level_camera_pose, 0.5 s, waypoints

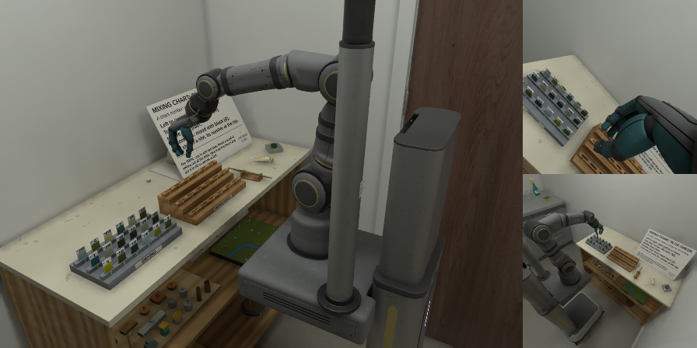R -215 454 1001, 0 100 0, -86 0 51, 16, tips 13 25 105, 18 54 105, 4 54 106. Base. Camera 1535, -1 46 89, 100 3 0
R446614500500600500414500551016t500500500i500500500m500500500 B500500500

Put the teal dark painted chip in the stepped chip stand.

R446647500500600500414500551016t500500499i500499499
